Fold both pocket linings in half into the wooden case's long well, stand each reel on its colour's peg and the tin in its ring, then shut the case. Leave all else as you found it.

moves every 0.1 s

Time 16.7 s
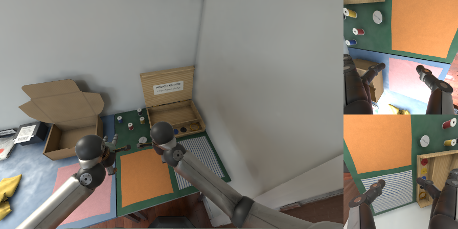C548 R492652331493596527478472593070t500455645i523602630m500543646r477600632e560633264 L439652319493596527522528407070t500545645i523398630m500457647r477398630e395624240 E500549

Ri500501499
hold
hold
R501505498499500499500 L502505498499500499500
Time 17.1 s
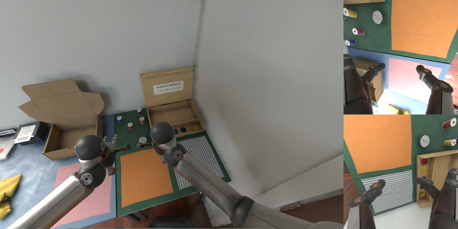C548 R492652331493596527478472593070t500455645i523601631m500543646r477600632e560633264 L439652319493596527522528406070t500545645i523398630m500457647r477398630e393622242 E500549

R501512498497500498500 L502512498497500499500
R501522498495500497500 L502521497495500499500
R500530497494501497500 L503530496493500498500
R500535496493501496500 L504535496492500498500
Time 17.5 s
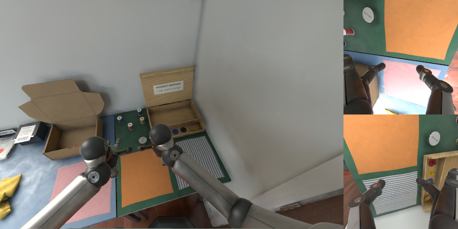C548 R492661330497598520477480595070t500455645i523601631m500543646r477600632e557634262 L440661318496598519523520405070t500545645i523398630m500457647r477398630e400627239 E500549

R501536496493501496500 L504536496492500498500
R501535495493500496500 L504534496493500498500e525512497
R501530495494500497500 L504530496494500499500
R501527495495500498500 L505527496495500499500
